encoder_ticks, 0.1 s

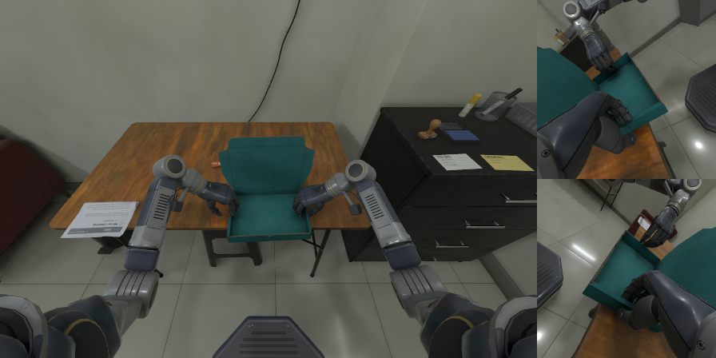R joints 37 39 -49 75 69 -91 -74, 483 -135 35, 0 8 -100, 1 100 8, 15, tips 15 35 124, 21 64 125, 4 65 125, -13 66 121, -27 67 109. L joints 32 35 -36 81 59 -101 -68, 471 150 60, -4 -2 -100, -9 100 -2, 22, tips 15 -28 124, 21 -65 125, 4 -66 125, -12 -66 121, -27 -68 109. Torso joints 529. Base. Head 0 48. Camera 110 -1 639, 67 0 -74, 0 -100 0
2470,2489,1490,2901,2838,1014,1204,15,15,35,124,21,64,125,4,65,125,-13,66,121,-27,67,109,2410,2448,1643,2973,2722,902,1276,22,15,-28,124,21,-65,125,4,-66,125,-12,-66,121,-27,-68,109,529,0,0,2048,2048,2595

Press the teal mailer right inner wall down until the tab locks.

2456,2522,1490,2931,2828,985,1261,13,15,35,123,21,63,125,4,65,125,-13,65,121,-27,67,109,2407,2446,1638,2959,2712,908,1272,28,15,-29,124,21,-65,126,3,-78,131,-12,-66,121,-27,-67,109,529,0,0,2048,2047,2595
